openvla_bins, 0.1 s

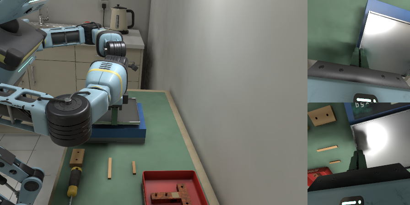R -144 67 943, -10 89 44, -13 -45 88, 3. L -173 -25 1126, -9 90 43, 13 44 -89, 3. Base. Camera 1393, 9 -90 -43

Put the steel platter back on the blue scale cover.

128 128 128 128 128 128 55 128 128 128 128 128 128 55 128 128 128
